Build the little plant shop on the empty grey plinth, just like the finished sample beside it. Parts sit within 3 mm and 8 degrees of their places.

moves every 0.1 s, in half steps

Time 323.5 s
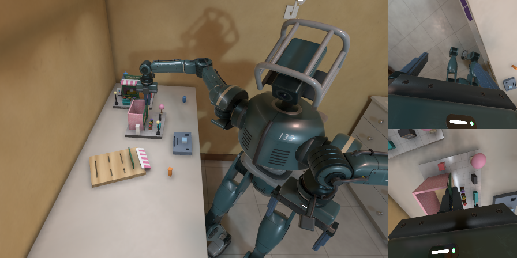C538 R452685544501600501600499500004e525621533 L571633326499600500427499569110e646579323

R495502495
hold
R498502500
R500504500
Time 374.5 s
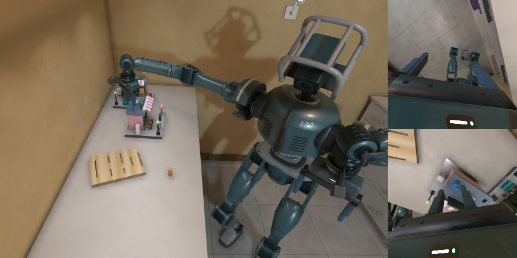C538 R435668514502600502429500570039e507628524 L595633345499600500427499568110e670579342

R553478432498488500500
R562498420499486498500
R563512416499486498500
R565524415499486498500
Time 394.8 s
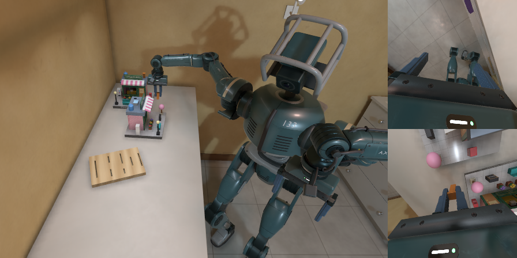C538 R463689572502600505400502500017e534621551 L580633344499600500427499568110e655579341

R498586500
R499568498
R500546500
R500524500
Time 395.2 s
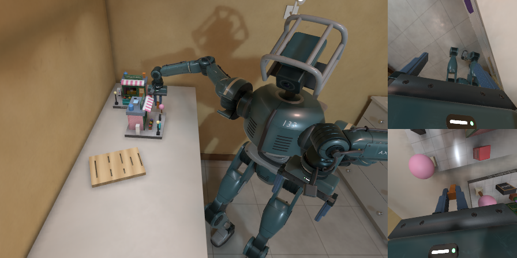C538 R463704572502600505400502500017e531626551 L580633344499600500427499568110e655579341

hold
hold
hold
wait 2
R502502500
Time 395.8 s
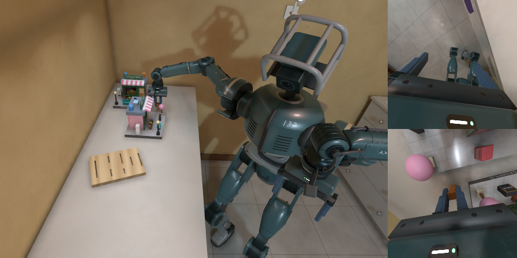C538 R463705572502600505400502500017e531626551 L580633344499600500427499568110e655579341

R502506500498502501500
R502508500
R502506500498500500500
R500506500
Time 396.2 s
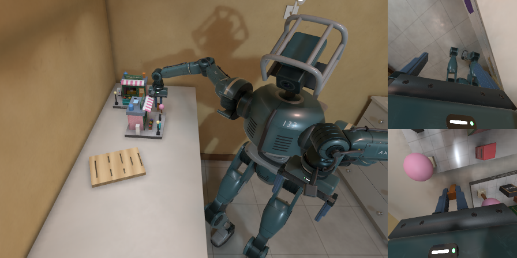C538 R464706572501600503400501501017e531627551 L580633344499600500427499568110e655579341

R500506498498500500500
R500504500
R500504500
R500504500
R500506500
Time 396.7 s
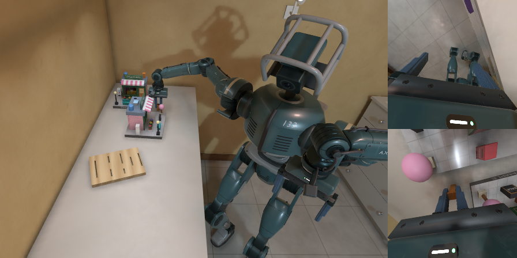C538 R464707572501600503400501501017e531628551 L580633344499600500427499568110e655579341

R500500500
hold
hold
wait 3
R500500500500500500514
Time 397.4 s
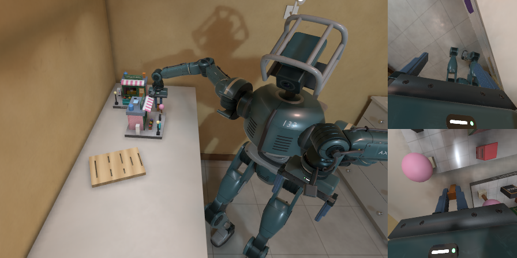C538 R464707572502600503400502501017e531628551 L580633344499600500427499568110e655579341

hold
hold
hold
hold
hold
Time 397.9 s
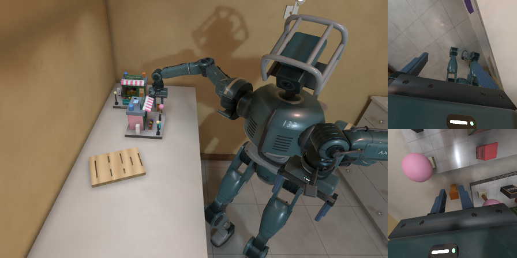C538 R464707572502600503400502501031e531628551 L580633344499600500427499568110e655579341

hold
R500480500
R500458500500500500507
R500448500
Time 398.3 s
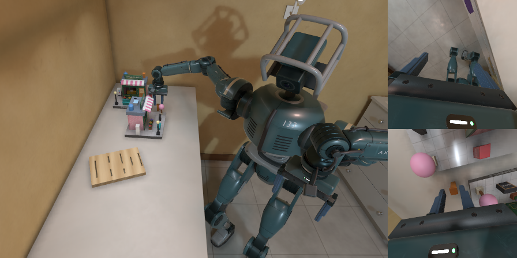C538 R464701572501600503400501501037e532626551 L580633344499600500427499568110e655579341

R500454498498500500500
R500484500
R500512500
R498518500
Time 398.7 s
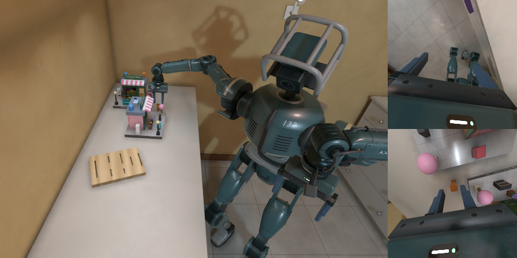C538 R464699572502600502400502501038e532624551 L580633344499600500427499568110e655579341

hold
R500500500
hold
R500502500
R498518500500498500500
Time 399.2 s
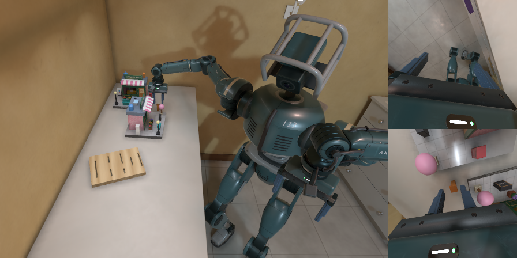C538 R464700572502600502400502501038e532625551 L580633344499600500427499568110e655579341

R496532499498494500500
R496532499
R498526501
R500518500
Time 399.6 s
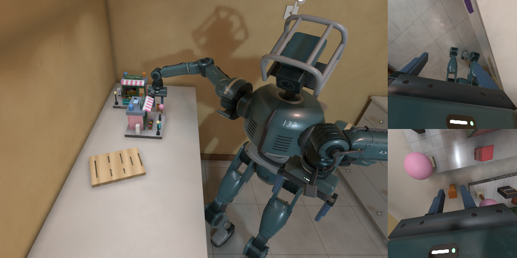C538 R463706572502600501400502499038e530628551 L580633344499600500427499568110e655579341

R500512500
hold
hold
R500500500502500500472
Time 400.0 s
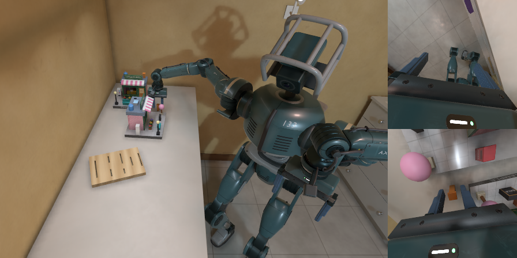C538 R463707572502600501400502499038e530628550 L580633344499600500427499568110e655579341

hold
R500500500500500500500
hold
hold
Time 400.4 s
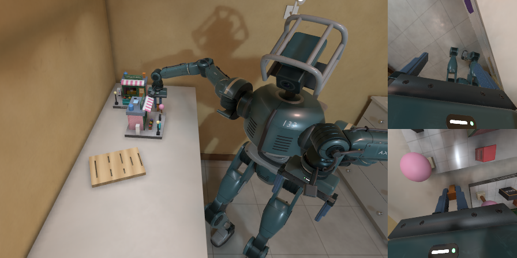C538 R463707572502600501400502499017e530628550 L580633344499600500427499568110e655579341

hold
R500500500500500500493
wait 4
R500476500
R497448497
R487424487
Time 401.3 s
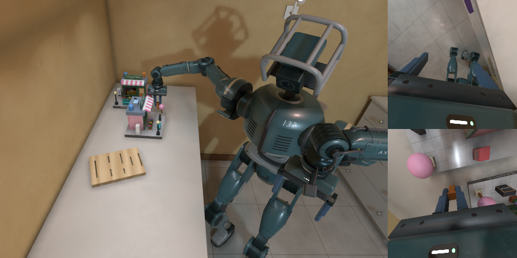C538 R463702571502600502400502499017e531626551 L580633344499600500427500568110e655579341

R476412478
R466412469
R458416459
R451422454
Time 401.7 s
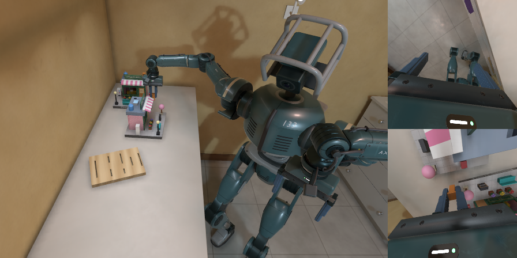C538 R457686566501600502400501499017e528620549 L580633344499600500427500568110e655579341

R447428453500502500500
R444432450
R443438447
R445452448
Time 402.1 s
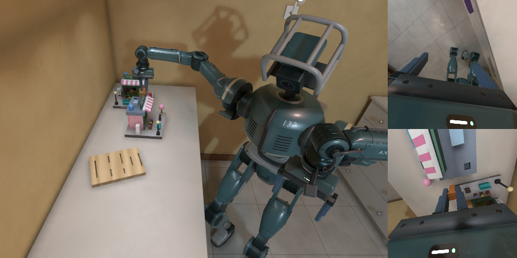C538 R445670556501600502400501500017e517618545 L580633344499600500427500568110e655579341

R449468453
R459496464
R471520475
R485532486
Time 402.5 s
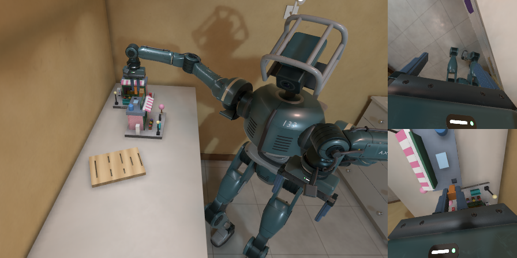C538 R435667546502600502400502500017e508620539 L580633344499600500427499568110e655579341

R493532494498502500500
R499520498
hold
hold
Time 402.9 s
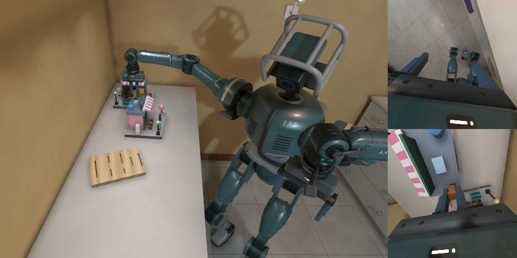C538 R434671546502600501400502501017e508621539 L580633344499600500427499568110e655579341

hold
hold
R498504501502500500500
R498508501
R498508500
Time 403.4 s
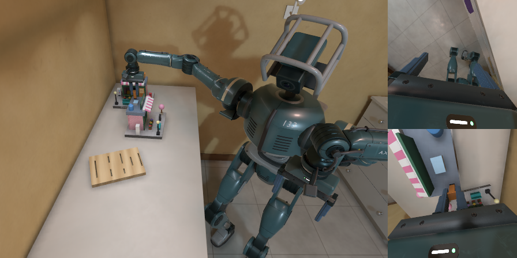C538 R434672546502600502400502501017e508621539 L580633344499600500427499568110e655579341

R500508500
R500506500
hold
R500502500
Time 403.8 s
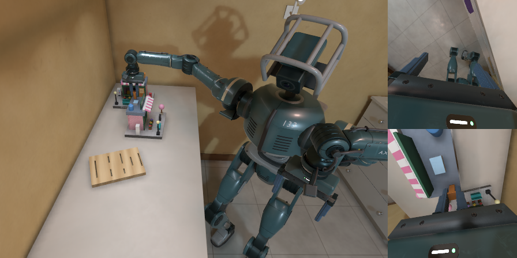C538 R434673546502600502400502501017e508621539 L580633344499600500427499568110e655579341

R500502498
hold
R502500500
hold
R500500502
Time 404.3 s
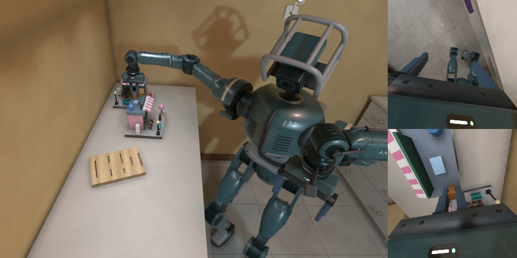C538 R434673546501600502400501501017e508621539 L580633344499600500427499568110e655579341

hold
R498502501
hold
R500502500
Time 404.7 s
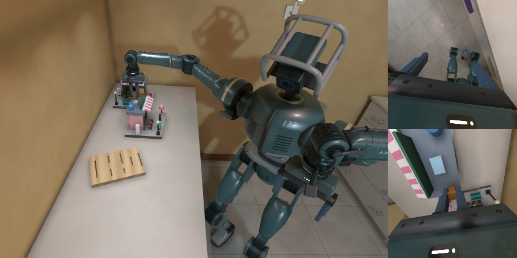C538 R434673546502600502400502501017e507621539 L580633344499600500427499568110e655579341

hold
R500504500
R500508500
R500510500
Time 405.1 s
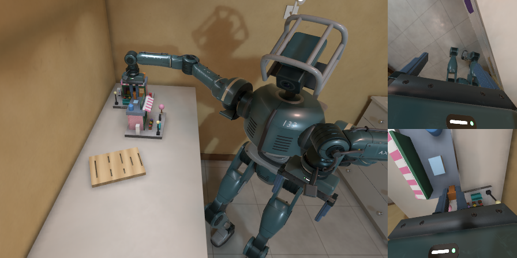C538 R434675546502600502400502501017e507621539 L580633344499600500427499568110e655579341

R500508500
R500508500
hold
hold
hold
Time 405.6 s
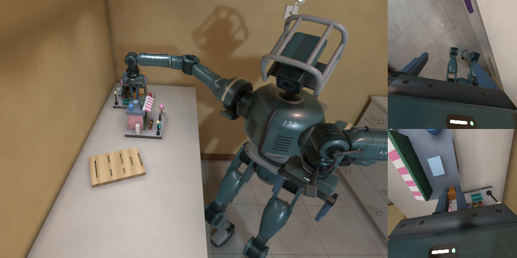C538 R434676546501600502400501501017e508621539 L580633344499600500427499568110e655579341

R500500500500500500514
hold
hold
hold
